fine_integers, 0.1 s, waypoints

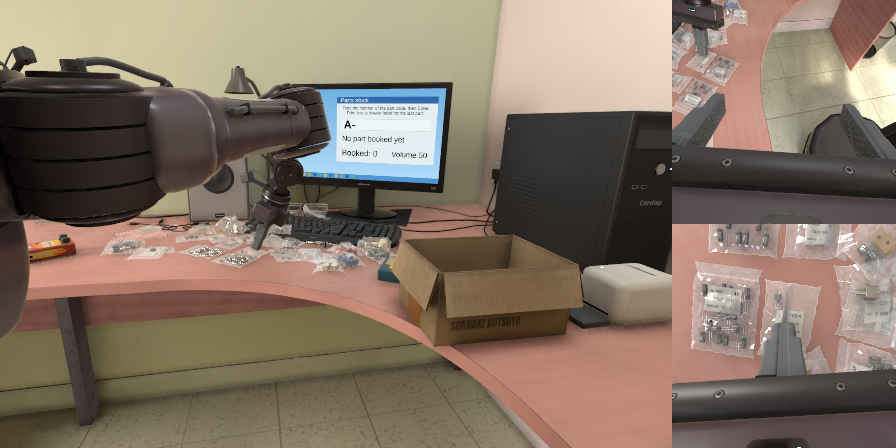R 663 -282 25, 13 37 -92, 94 -34 0, 0. L 514 38 277, -20 -79 -58, -98 21 6, 110. Camera -236 -384 321, 96 -10 -26, -10 -99 1
66304,-28165,2487,-23471,-16476,-4844,0,51375,3825,27659,14638,-17504,6869,11000

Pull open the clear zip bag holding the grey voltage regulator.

66198,-28987,2289,-24790,-17440,-2258,28,51389,3826,27653,14640,-17505,6869,11000
